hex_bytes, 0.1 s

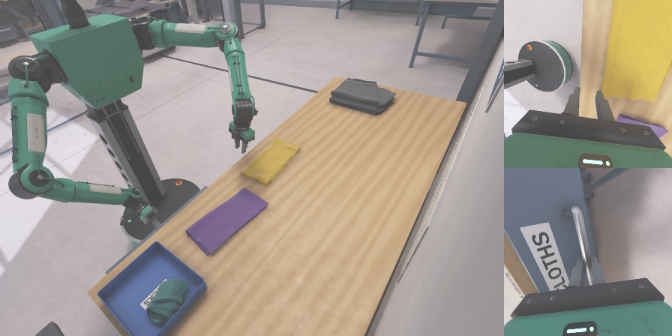R -494 972 713, 65 57 -51, -44 82 35, 14. L -126 740 963, -18 98 10, 70 20 -69, 30. Base. Camera 1646, -7 67 74, 99 10 0

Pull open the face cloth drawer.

7FD87C74D800800800FFF800800800800800800B97800800800
